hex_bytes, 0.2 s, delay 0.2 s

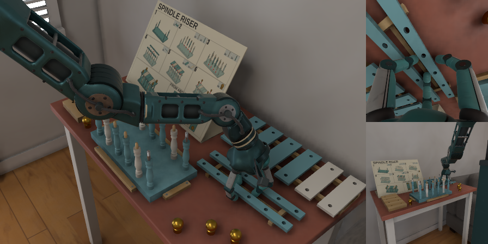R 159 740 670, 0 100 0, -95 0 30, 43, tips 0 -30 152, 26 15 153, -26 15 153. Base. Camera 763, 1 62 78, 100 -1 0

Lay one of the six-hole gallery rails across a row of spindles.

800800800800800800C4A8008518007D57E880D8457DB800800800800
